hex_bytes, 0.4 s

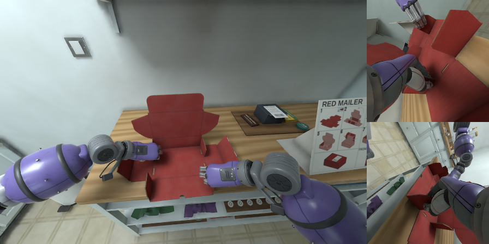R 104 438 212, -5 86 50, -100 0 -9, 1, tips 16 42 121, 20 57 123, 4 59 123, -12 63 121. L -131 467 316, 2 87 49, -100 6 -6, 0, tips 16 -40 124, 21 -53 125, 4 -53 125, -13 -53 121. Base. Head -4 40. Camera 489, 0 64 77, 100 0 0

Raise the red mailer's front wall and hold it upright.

800800800800800800D2B7F3770831806842818800820810800800800800800800800800800FFF800800800800800800800800800800800800800800800800800
